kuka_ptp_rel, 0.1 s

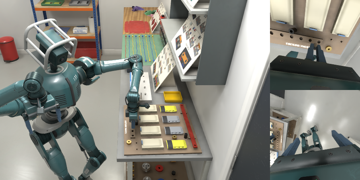R joints 150 58 -111 100 -53 115 -118, 349 -305 402, 0 0 -100, -30 -96 -1, 110. L joints 102 45 -110 108 -86 77 98, 440 187 86, 1 0 -100, 61 -80 1, 11. Torso joints 394. Base. Camera 1092 -704 1094, -48 67 -56, 81 59 1

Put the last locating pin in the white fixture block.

R: PTP_REL {A1 0.00, A2 0.09, A3 -0.01, A4 0.09, A5 -0.03, A6 -0.02, A7 0.00}
L: PTP_REL {A1 1.27, A2 4.22, A3 0.06, A4 2.59, A5 0.04, A6 1.42, A7 -1.53}
L: GRIP(0.1)
